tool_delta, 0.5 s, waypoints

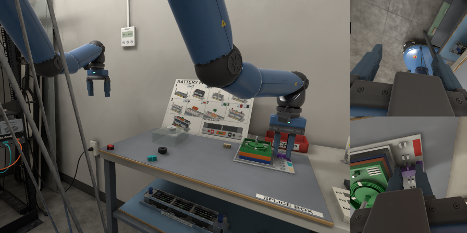R 360 225 564, 0 100 0, 89 0 -46, 26. L -391 83 941, 0 100 0, 94 0 -33, 94. Base. Camera 261, 1 20 98, 100 -3 0

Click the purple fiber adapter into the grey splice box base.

R500499523500500500490 L500500500 B500500500
